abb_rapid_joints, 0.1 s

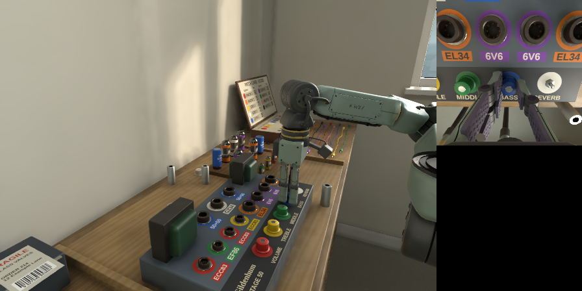R joints 99 101 -65 132 -65 101 -143, 500 -163 94, 0 0 -100, 1 -100 0, 21. Torso joints 607. Base. Camera 367 463 432, 45 -83 -32, -88 -47 -1
MoveAbsJ [99.0,100.6,-64.7,132.0,-65.0,100.8,-142.5], vmax, fine, tool0;
g_MoveTo 21.4;
Set_torso [607.2];
Set_base [0.0,0.0,0.0];

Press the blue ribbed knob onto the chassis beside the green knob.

MoveAbsJ [99.0,100.7,-64.7,131.9,-64.9,101.0,-142.6], vmax, fine, tool0;
g_MoveTo 33.6;
Set_base [-0.1,-0.2,0.0];
